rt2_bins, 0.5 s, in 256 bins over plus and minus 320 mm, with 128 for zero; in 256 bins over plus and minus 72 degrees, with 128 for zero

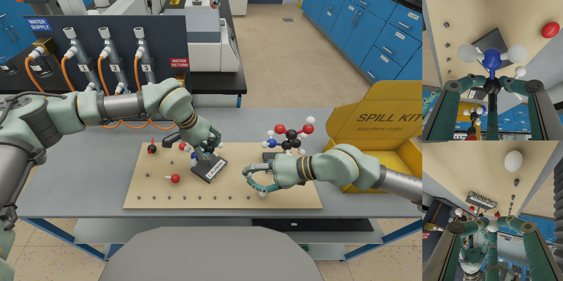R 424 -117 873, 28 73 -62, -87 47 17, 18, tips 0 -16 146, 16 9 146, -15 8 146. L 516 9 888, 14 -35 -93, 63 75 -19, 28, tips 0 21 145, 19 -11 145, -20 -12 145. Base. Head 0 48. Camera 105 -1 1387, 66 0 -75, 0 -100 0

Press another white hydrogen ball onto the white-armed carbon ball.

0 135 141 127 179 183 103 250 128 128 128 128 128 128 128 128 128 128 128 128 128 128 128 232 128 128 128 128 128 128 128 128 128 128 128 128 128 128
